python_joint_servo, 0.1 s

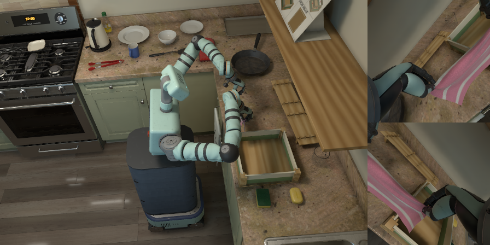R joints 111 56 -64 112 124 -118 120, 463 -75 1143, -10 1 -100, 100 -1 -10, 0, tips 13 37 102, 18 46 104, 4 46 104. L joints 129 69 -89 116 122 -93 101, 465 127 1144, -10 1 -99, -99 2 10, 0, tips 14 -39 102, 20 -47 105, 4 -45 103. Torso joints 220. Base. Camera 154 -1159 2421, -1 65 -76, 100 -6 -7
right.servo_j([1.943, 0.981, -1.111, 1.954, 2.168, -2.052, 2.099])
right.gripper.move(0.000)
right.move_thumb(0.013, 0.037, 0.102)
right.move_index(0.018, 0.046, 0.104)
right.move_middle(0.004, 0.046, 0.104)
left.servo_j([2.257, 1.207, -1.557, 2.017, 2.133, -1.623, 1.764])
left.gripper.move(0.000)
left.move_thumb(0.014, -0.039, 0.102)
left.move_index(0.020, -0.047, 0.105)
left.move_middle(0.004, -0.045, 0.103)
torso.move(0.220)
base.move(0.000, 0.000, 0.000)

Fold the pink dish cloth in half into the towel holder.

right.servo_j([1.915, 1.092, -1.084, 2.035, 2.228, -2.057, 2.073])
right.move_thumb(0.015, 0.053, 0.095)
right.move_index(0.016, 0.034, 0.098)
right.move_middle(0.004, 0.041, 0.102)
left.servo_j([2.299, 1.118, -1.564, 2.013, 2.175, -1.632, 1.852])
left.move_thumb(0.016, -0.055, 0.094)
left.move_index(0.017, -0.033, 0.099)
left.move_middle(0.004, -0.040, 0.101)
